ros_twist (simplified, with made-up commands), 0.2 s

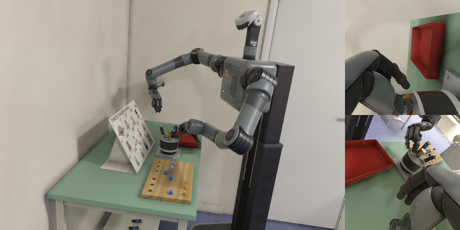R 428 -478 170, -1 0 -100, -18 98 0, 36, tips 17 20 123, 26 73 125, 6 73 124, -13 40 66. L 338 -155 112, 54 -54 -65, 57 80 -20, 6, tips 17 -30 123, 25 -62 125, 6 -44 75, -13 -40 67. Base. Camera 692 1313 679, -20 -94 -29, -98 18 8

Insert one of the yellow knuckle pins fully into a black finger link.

right_twist: {linear: {x: 0.000, y: 0.000, z: 0.000}, angular: {x: 0.00, y: 0.00, z: 0.00}}
right_gripper: {position: 0.036}
right_thumb: {thumb_x: 0.000, thumb_y: 0.000, thumb_z: 0.000}
right_index: {index_x: 0.000, index_y: 0.000, index_z: 0.000}
right_middle: {middle_x: 0.000, middle_y: 0.000, middle_z: 0.000}
right_ring: {ring_x: 0.000, ring_y: 0.000, ring_z: 0.000}
left_twist: {linear: {x: -0.038, y: -0.005, z: -0.001}, angular: {x: 0.00, y: 0.00, z: 0.00}}
left_gripper: {position: 0.007}
left_thumb: {thumb_x: 0.000, thumb_y: 0.000, thumb_z: 0.000}
left_index: {index_x: 0.000, index_y: 0.000, index_z: 0.000}
left_middle: {middle_x: 0.000, middle_y: 0.000, middle_z: 0.000}
left_ring: {ring_x: 0.000, ring_y: 0.000, ring_z: 0.000}
cmd_vel: {linear: {x: 0.000, y: 0.000}, angular: {z: 0.00}}
